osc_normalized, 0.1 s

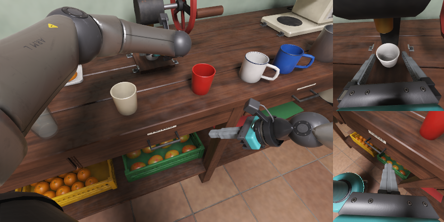R 411 29 104, 13 72 -68, 98 -18 1, 0. L 631 348 182, 53 67 -52, 79 -61 0, 78. Camera 81 33 543, 60 28 -75, 42 -91 0

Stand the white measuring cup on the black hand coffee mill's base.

[0.000, 0.000, 0.000, 0.000, 0.000, 0.000, 1.00, -0.044, -0.054, 0.017, 0.000, 0.000, 0.000, -0.95]
